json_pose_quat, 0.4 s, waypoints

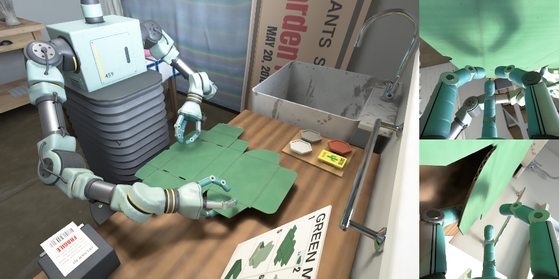R 709 -124 835, 54 78 -31, 14 28 95, 42, tips 0 -33 145, 23 14 144, -23 14 144. L 406 16 816, 21 -69 -69, 91 40 -13, 18, tips 0 19 145, 14 -8 145, -14 -7 144. Base. Camera 931 -494 1362, -49 63 -60, 79 61 0
{"right": {"position": [0.709, -0.124, 0.835], "rotation": [0.188, 0.222, 0.777, 0.558], "gripper": 0.042, "thumb": [0.000, -0.033, 0.145], "index": [0.023, 0.014, 0.144], "middle": [-0.023, 0.014, 0.144]}, "left": {"position": [0.406, 0.016, 0.816], "rotation": [0.293, 0.478, 0.785, -0.264], "gripper": 0.018, "thumb": [0.000, 0.019, 0.145], "index": [0.014, -0.008, 0.145], "middle": [-0.014, -0.007, 0.144]}, "base": [0.000, 0.000, 0.000]}

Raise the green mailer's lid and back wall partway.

{"right": {"position": [0.708, -0.125, 0.833], "rotation": [0.189, 0.214, 0.779, 0.558], "gripper": 0.072, "thumb": [0.000, -0.047, 0.147], "index": [0.037, 0.021, 0.147], "middle": [-0.037, 0.022, 0.147]}, "left": {"position": [0.445, 0.013, 0.815], "rotation": [0.262, 0.319, 0.875, -0.255], "gripper": 0.044, "thumb": [0.000, 0.056, 0.147], "index": [0.014, -0.008, 0.147], "middle": [-0.014, -0.008, 0.147]}}
